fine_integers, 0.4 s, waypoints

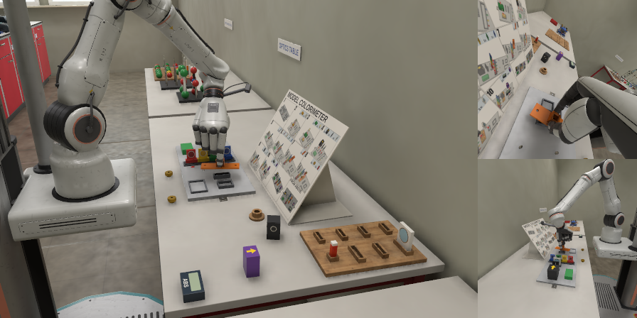R 452 146 81, 0 -2 -100, -25 -97 2, 9, tips 21 45 176, 22 87 178, 10 64 89, -14 61 79, -31 59 72. Base. Camera 245 -1022 592, 21 89 -40, 97 -23 -1
45189,14647,8070,30925,-3868,11,869,2138,4537,17597,2189,8688,17792,955,6384,8920,-1399,6083,7923,-3110,5934,7211,0,0,0

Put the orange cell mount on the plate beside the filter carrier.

45660,20950,6431,31275,-251,36,0,2248,6147,17166,2412,7143,17321,949,6401,8935,-1424,6115,7865,-3035,5886,7275,2,-9,0
